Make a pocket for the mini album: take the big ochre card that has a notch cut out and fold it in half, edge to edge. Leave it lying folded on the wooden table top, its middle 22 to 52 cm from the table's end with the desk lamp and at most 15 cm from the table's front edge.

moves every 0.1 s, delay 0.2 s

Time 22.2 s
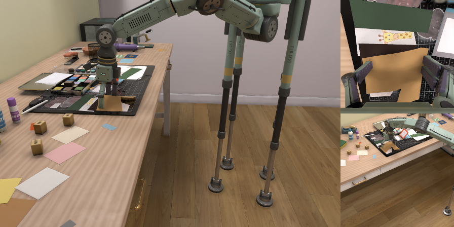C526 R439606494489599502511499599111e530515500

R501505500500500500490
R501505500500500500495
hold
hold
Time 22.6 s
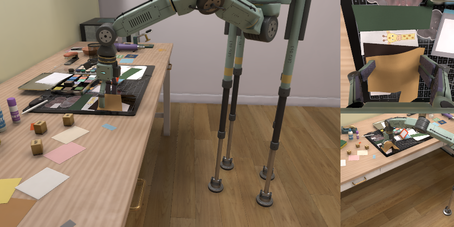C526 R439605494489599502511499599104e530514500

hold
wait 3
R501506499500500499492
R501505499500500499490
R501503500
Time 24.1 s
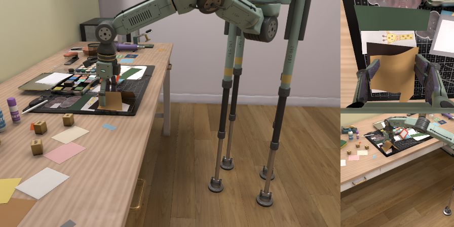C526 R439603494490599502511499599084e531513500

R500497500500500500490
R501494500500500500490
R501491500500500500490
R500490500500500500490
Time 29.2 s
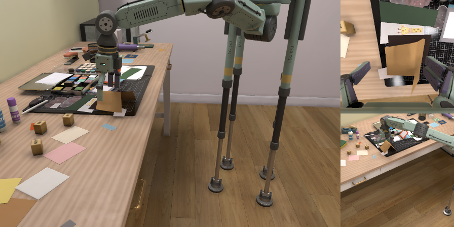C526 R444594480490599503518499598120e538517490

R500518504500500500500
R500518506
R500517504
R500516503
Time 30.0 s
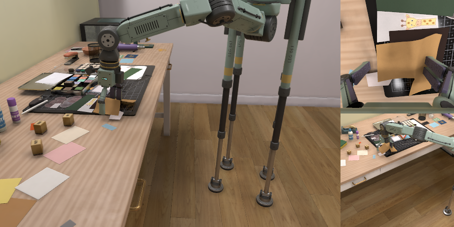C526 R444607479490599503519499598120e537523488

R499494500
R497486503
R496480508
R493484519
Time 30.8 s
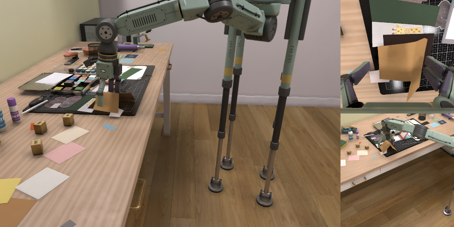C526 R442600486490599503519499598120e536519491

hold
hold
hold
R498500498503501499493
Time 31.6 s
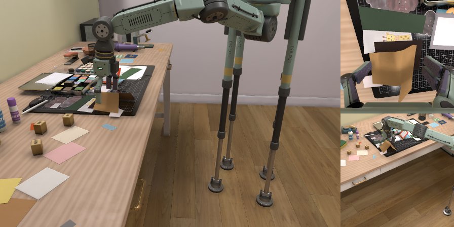C526 R439600490492599511521491597108e532524493

R498508496506501499492
R499507499
R499505500501501500500
R499504500
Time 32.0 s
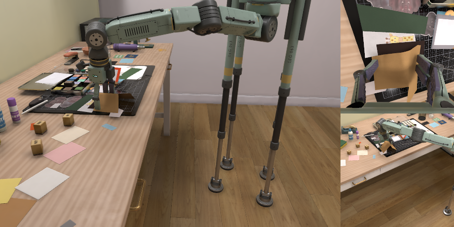C526 R438602487494597522523480595091e529531494

R500504500501500500494
R500502501502500499500
R501501501503500499490
R500501501504500499500
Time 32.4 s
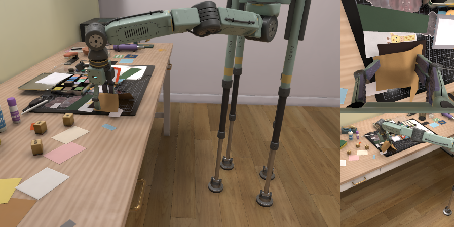C526 R437602487494597522523480595086e528532494

R501501500505500499490
R501501501505500498490
R501501502504500498490
R500500503502500499490
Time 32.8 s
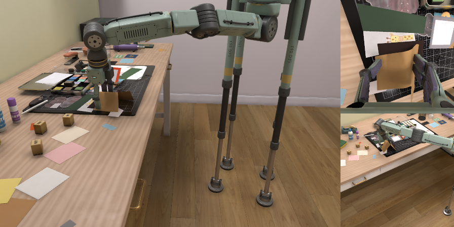C526 R437601487495596527523475594074e527534495

R500499502501500500490
R501498501501500500490
R501499500
hold
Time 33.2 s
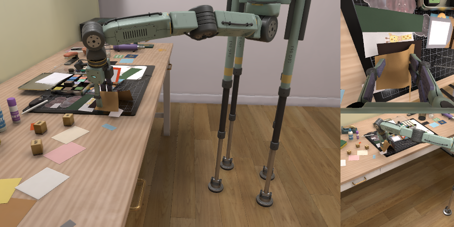C526 R438600488496595530523472593056e526535496

R500501500
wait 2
R500500500501500500490
R500499501502500500490
R500497501502500499490
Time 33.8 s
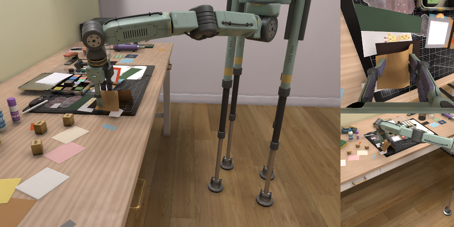C526 R438599488496595531523471593055e526535496

R500497501502500499490
R500497501502500499490
R500497502501499500490
R500497503499500501490
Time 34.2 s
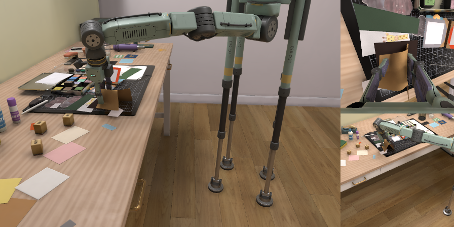C526 R438598488497594533523468592040e525536497

R501498502497500501500
R501499501497500500492
R500501500499500500500
hold
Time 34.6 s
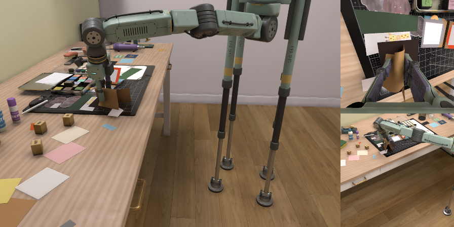C526 R438597489497595531523470593027e526534496

hold
R500498501498500500492
R500496503496500501490
R500493504494500502490e508481496
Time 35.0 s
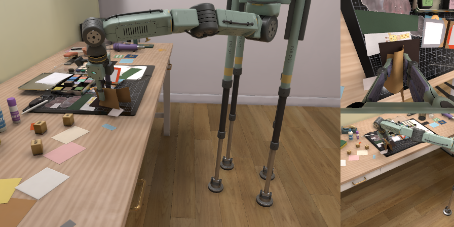C526 R438597489497595531523471593023e527534496

R501494504492500502492
R502494505490500502494
R502495506489500503495
R501495506489500503500
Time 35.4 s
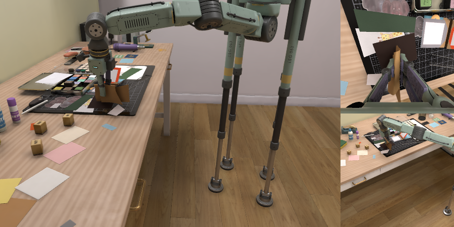C526 R438594491494598519523483596007e531525494

R501495505491500502500
R501497504493500502500
R501498502495500501500
R500499501497500501500
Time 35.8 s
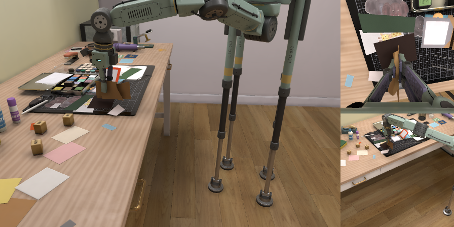C526 R439593493491599506524497597004e534517494

R500500500499500500490
R500500500
hold
hold
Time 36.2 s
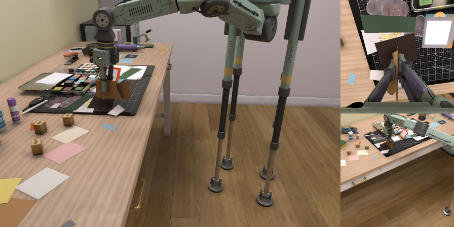C526 R439592493490599503524499597002e534516494

hold
R502497493498501501500
R504492485495502502500e508495494
R507487473492503503500e514492491
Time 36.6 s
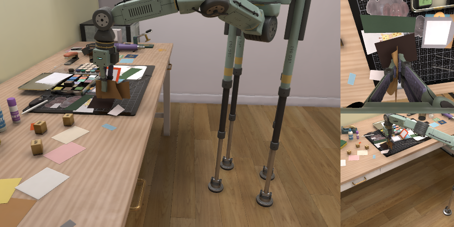C526 R439592493490599503524499597002e534516494

R508485463489504504500e518492488
R511489453486505505500e523498481
R512495449484506506500e526502478
R512500449484506506500e527509476
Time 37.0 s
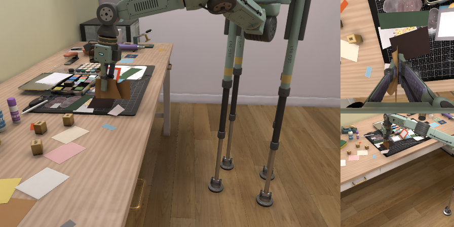C526 R442587478484598488529516594002e542513489

R512500449484507506500e528514475
R512500449484506506500e528519475
R512501448484506506500e529517478
R512501449484506506500e528515481
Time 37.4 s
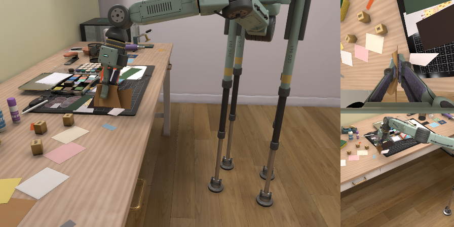C526 R447587460475592471534536587002e550516481

R512501448484506506500
R512502449484506506500e527515485
R511502453485506506500e525515487
R509501462488505505500
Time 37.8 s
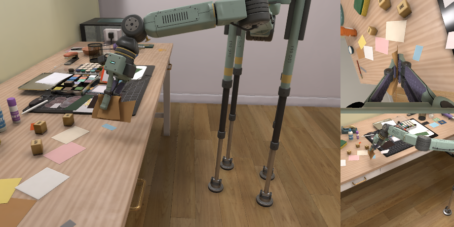C526 R452587438464581454537557573002e562523473

R506500474492503503500
R503500488496502501500
hold
R500500500499500500500
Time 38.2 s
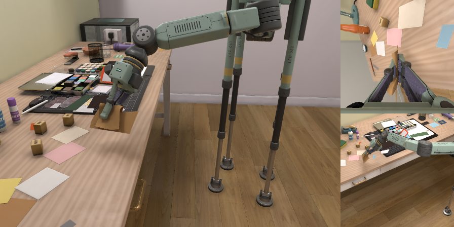C526 R455587424457572445538570561002e570528469

hold
hold
R498507493501501501500
R496515485501502502500
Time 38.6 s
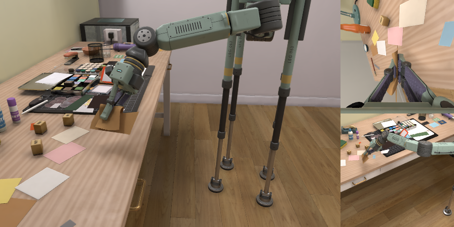C526 R455587424457571445538570560002e570528469

R494524476502503503500e497520497
R492528472502503504500e495523498
R493525477501503503500
R496520486500502502510
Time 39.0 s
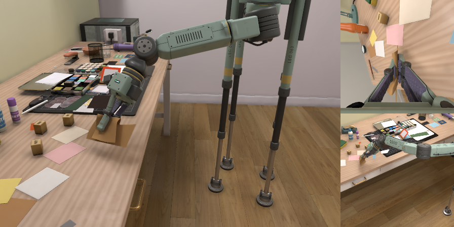C526 R453594417453571448538570561002e569533468

R497509493500501501507
R498502496500500500515
R498496497
R498494497500500500525
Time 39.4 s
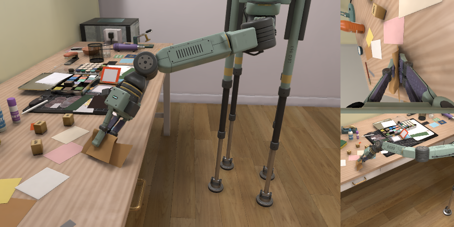C526 R451601411450571450538570561008e567540468

R498493496
R499495498500499500516
R503499504
R507502511500500500500
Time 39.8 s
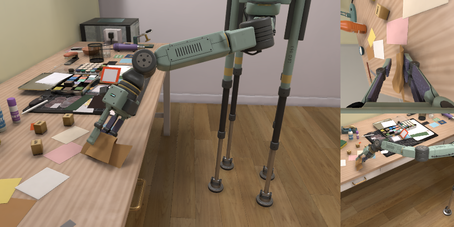C526 R450599410450571450537570561033e566540468

R511504519e515493496
R513503524e517491496
R514502526e519494496
R515499526500499499500e520504495
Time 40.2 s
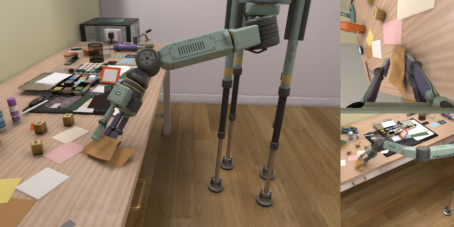C526 R454600417451570449537570561036e571537467

R514492520498495497500e511505497
R513485514496491494500e500501500
R510481508496490493500e494503501
R507483503496491494500e492506501
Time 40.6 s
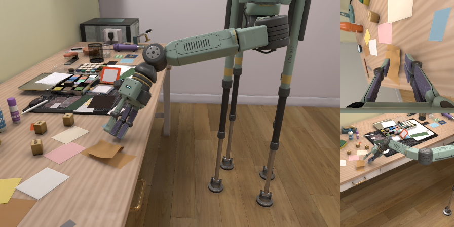C526 R460598425454571446536570561036e576538465

R503491500
hold
R500500500500499500500
hold
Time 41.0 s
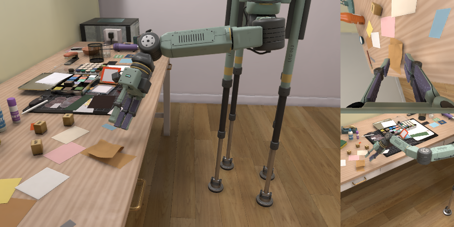C526 R462592426465571439535571561036e574539466

hold
R500502495500501500493
R501505490500502500480e502510499
R501508485500502500500e504519498
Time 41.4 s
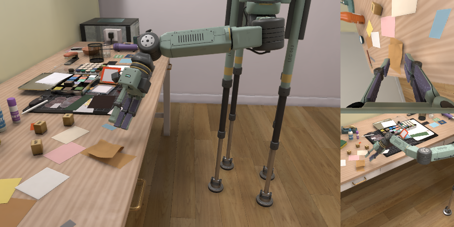C526 R462592426465571439535571562036e574539466

R501510482500503500474e505526497
R501510479500503500500
R501514481500503500483
R499516486
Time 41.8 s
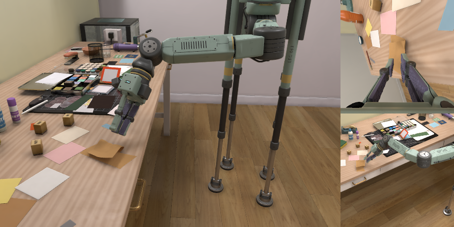C526 R463596419463571440537570560008e575548465

R499519491500502500500
R499519495
R500517498e498506500
R499512499
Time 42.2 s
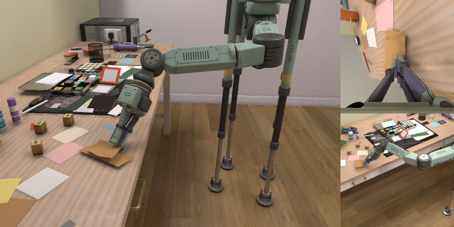C526 R462604414461571442539570560000e575553465

R500511499
R500507499
R500501499
R499491500
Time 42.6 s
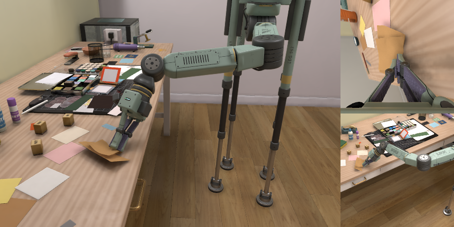C526 R462605414460570441538571559000e575553465

R498482501
R492482506
R486489511e487493503
R481498514e482494504
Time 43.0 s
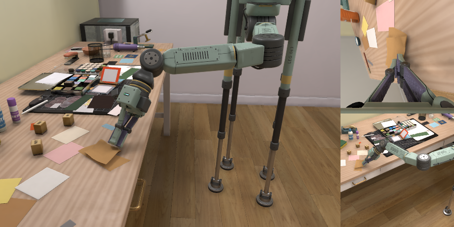C526 R462600414461571441539570559000e575552465

R481503514
R485510511
R490515506
R495518502
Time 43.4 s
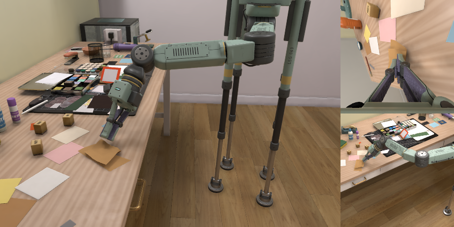C526 R454600420461571441539570559000e568550467

R497515500
R500512499
hold
R500505499
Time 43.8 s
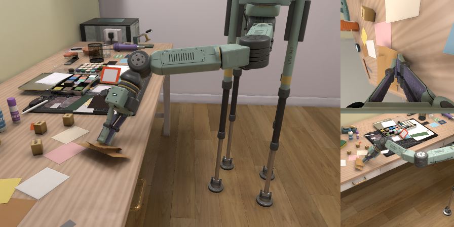C526 R452604421461571441539571559000e565553468

R500498499e499493500
R501488500
R503477501500500500513
R508473505
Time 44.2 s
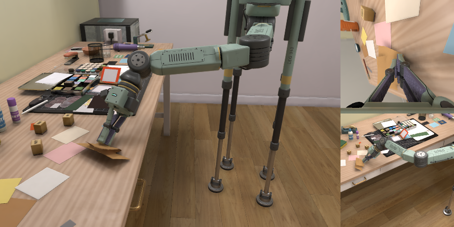C526 R452604421461571441539571559000e565553468

R514476509500500500525
R517479513e517484495
R518480513500500500527
R518480513
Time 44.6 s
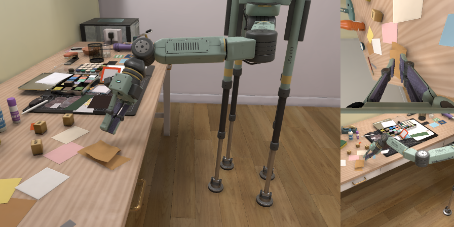C526 R456594423461571441539571559016e569548466

R518482513500500499522
R518482513
R518483512500499500512
R515486510e513489499
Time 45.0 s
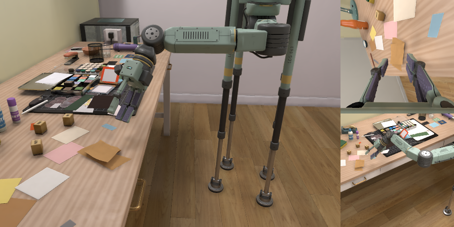C526 R464586429461571441539571559050e577543465

R510489507
R505495504
R502498501
hold
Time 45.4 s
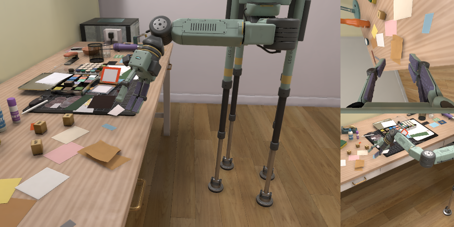C526 R469580433461570441538571559058e583539464

hold
hold
hold
hold
